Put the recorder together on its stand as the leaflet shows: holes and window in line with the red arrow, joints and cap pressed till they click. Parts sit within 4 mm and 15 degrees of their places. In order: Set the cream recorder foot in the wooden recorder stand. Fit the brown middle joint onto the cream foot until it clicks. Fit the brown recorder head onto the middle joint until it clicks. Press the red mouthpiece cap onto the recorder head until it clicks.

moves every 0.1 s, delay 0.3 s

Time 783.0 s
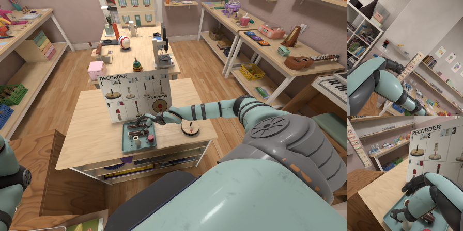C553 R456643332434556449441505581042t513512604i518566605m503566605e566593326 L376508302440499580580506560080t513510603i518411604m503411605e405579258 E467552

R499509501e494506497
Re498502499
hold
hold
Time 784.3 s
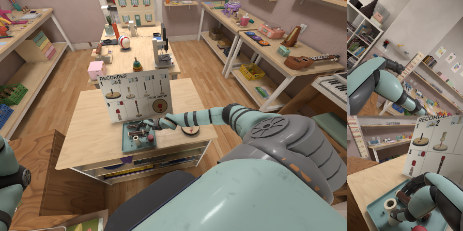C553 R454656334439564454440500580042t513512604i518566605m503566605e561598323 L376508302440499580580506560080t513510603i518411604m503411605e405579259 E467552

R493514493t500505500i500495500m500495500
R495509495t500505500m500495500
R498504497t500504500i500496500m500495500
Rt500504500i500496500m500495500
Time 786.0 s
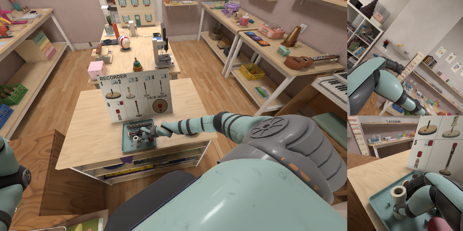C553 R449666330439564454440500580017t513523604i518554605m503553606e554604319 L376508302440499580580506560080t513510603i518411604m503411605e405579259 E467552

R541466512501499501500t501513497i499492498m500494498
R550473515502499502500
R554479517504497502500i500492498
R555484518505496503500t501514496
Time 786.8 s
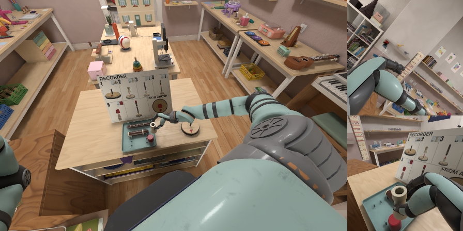C553 R478645340438566456438493578017t513524605i518554605m503552605e581582326 L376508302440498580580506560080t513510603i518411604m503411605e405579258 E467552

R558497519499493499500
R557500520497493498500
R551504518496494497500
R543508515495495496500
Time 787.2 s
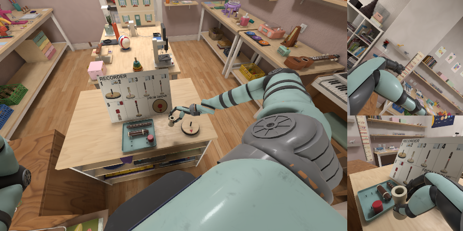C553 R503642349440566455432489573016t513524604i518554605m503552605e587562330 L376508302440499580580506560080t513510603i518411604m503411605e405579258 E467552

R530511510495497496500
R517512505496498497500
R508507501
R502501499
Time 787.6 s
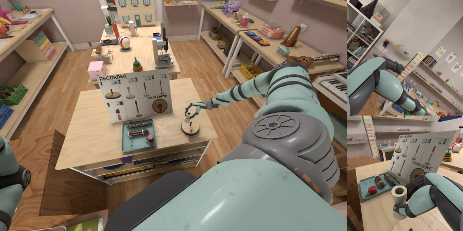C553 R525644357447565446426496567016t513524604i518554605m503552605e587558330 L376508302440499580580506560080t513510603i518411604m503411605e404579258 E467552

hold
hold
R499500499502496499500
R499501499504493499500
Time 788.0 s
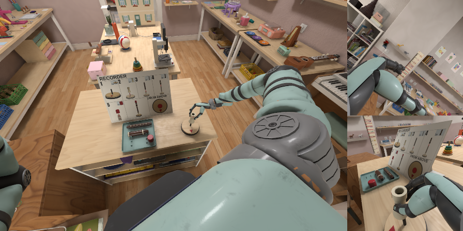C553 R530648358450565443425500566016t513524604i518554605m503552605e586561331 L376508302440499580580506560080t513510603i518411604m503411605e405579258 E467552

R499502498505492499500
R499503498505493498500
R500507498
R500511499
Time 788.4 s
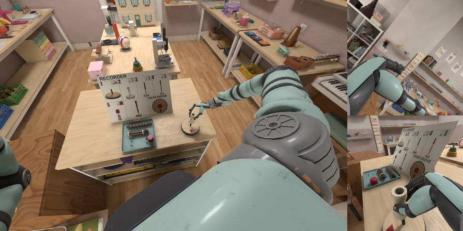C553 R530648358454567442420498561016t513524604i518554605m503552605e585562331 L376508302440499580580506560080t513510603i518411604m503411605e405579258 E467552

R499517499500499500500
R500521498
R500519498
R500515498
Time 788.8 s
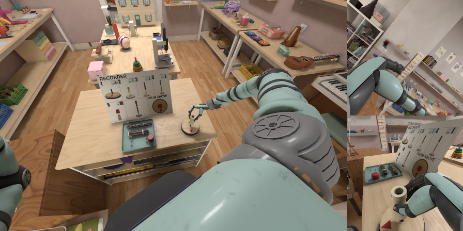C553 R530653358458570442417497556017t513524604i518554605m503553606e582565332 L376508302440499580580506560080t513510603i518411604m503411605e405579258 E467552

R500508498t500513496m501493497
R500502497
hold
hold
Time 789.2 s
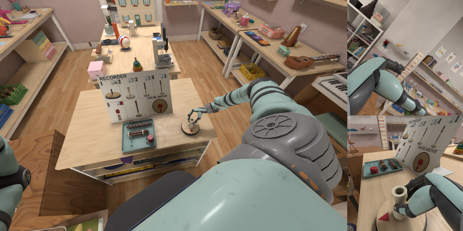C553 R530662358458569441417497556016t513524604i518554605m503553606e578574331 L376508302440499580580506560080t513510603i518411604m503411605e405579258 E467552

R500499498t501509498i499493498m501494498
Rt500503499i500498499m500498499
Rt500499500i500501500m500501500
Rt500499500i500501500
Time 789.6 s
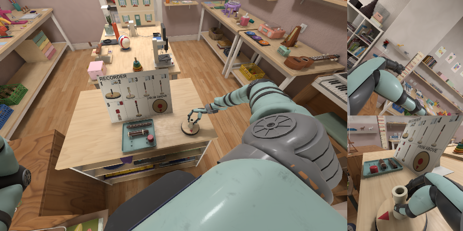C553 R530662358458570442417497556017t513524604i518554605m503553606e578575331 L376508302440499580580506560080t513510603i518411604m503411605e405579258 E467552

Rt500498500i500501500m500502500
Rt500497500i500502500m500502500
Rt500494500i500505500m500507500
Rt500494500i500507500m500509499
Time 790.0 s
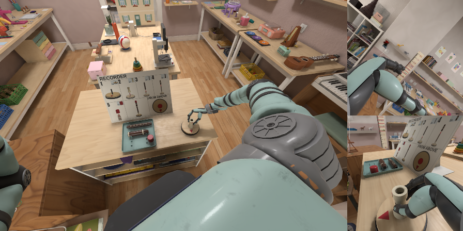C553 R530662358458570442417497556020t513523604i518556605m503555606e578575331 L376508302440499580580506560080t513510603i518411604m503411605e405579258 E467552

Ri500505500m500506499
hold
hold
hold
